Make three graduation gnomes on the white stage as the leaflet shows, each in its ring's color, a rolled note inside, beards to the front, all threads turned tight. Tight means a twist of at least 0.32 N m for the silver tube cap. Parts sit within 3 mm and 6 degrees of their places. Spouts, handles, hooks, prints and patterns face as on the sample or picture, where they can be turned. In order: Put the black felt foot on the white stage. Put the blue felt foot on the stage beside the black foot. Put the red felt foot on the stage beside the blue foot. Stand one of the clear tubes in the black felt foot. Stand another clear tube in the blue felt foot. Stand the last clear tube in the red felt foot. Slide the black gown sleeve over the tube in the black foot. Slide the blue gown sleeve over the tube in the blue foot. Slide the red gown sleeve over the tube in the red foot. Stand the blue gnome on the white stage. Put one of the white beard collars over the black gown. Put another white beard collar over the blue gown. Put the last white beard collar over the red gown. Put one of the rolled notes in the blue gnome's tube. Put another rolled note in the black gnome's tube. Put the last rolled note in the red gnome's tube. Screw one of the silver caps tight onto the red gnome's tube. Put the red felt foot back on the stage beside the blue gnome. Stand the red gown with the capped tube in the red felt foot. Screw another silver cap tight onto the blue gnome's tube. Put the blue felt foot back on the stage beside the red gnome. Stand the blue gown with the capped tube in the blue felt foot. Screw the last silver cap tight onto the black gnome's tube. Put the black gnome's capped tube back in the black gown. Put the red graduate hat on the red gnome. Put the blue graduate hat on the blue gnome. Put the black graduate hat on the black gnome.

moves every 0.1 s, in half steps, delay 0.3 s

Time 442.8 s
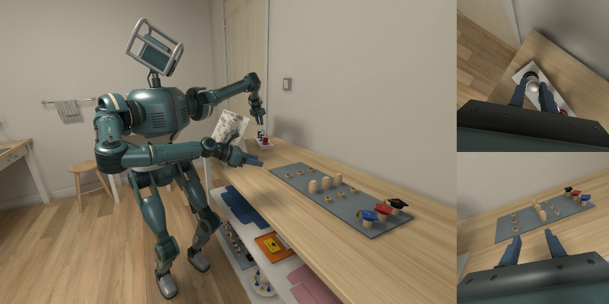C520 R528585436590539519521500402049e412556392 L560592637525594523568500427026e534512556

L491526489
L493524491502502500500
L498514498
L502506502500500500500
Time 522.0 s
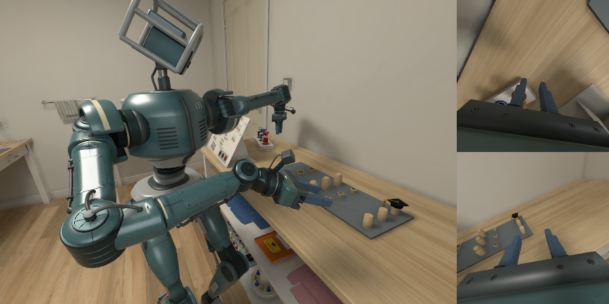C520 R559578358594534505505501400048e443562319 L581594567501600500433500425026e561527499

B521493501
B509497500
hold
hold
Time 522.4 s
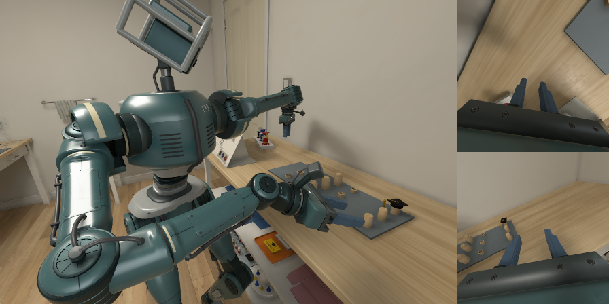C520 R566578342594534505505501400048e450562301 L588593551500600500433500425026e569527481

hold
hold
hold
hold
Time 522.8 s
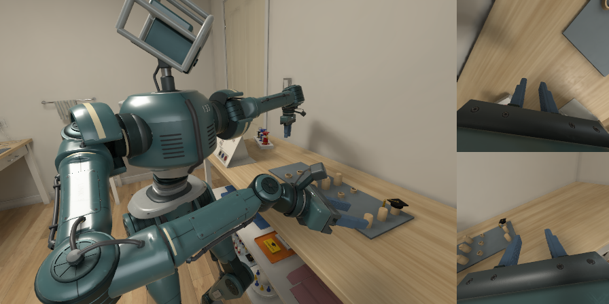C520 R566578341594534505505500400048e451562299 L588594551501600500433500425026e570527479

L503480490500500500528
L509462477
L520462442500496500500
L530474411500490500500
L539488388500486500500
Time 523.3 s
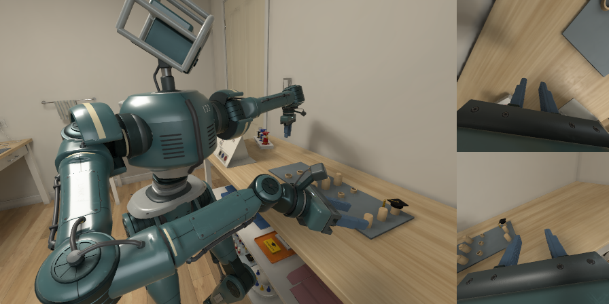C520 R566578341594534505505500400048e451562299 L588592550500600500434500425026e570527478

L542500381500486502500
L542508379500484502500
L542510379500482500500e506486392
L542510379498480500500
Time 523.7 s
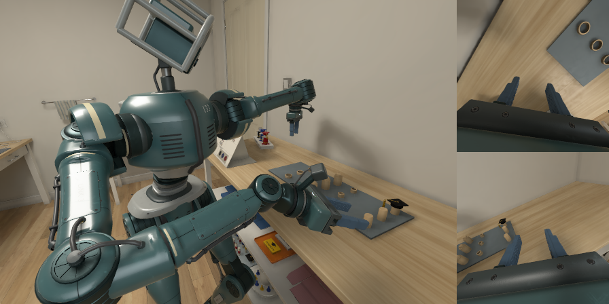C520 R566578341594534505505500400048e451562299 L594586533501600500438501421054e576521461

L542508379498480500500
L542508379500480502500
L542510379500480502500
L542510379498480500500
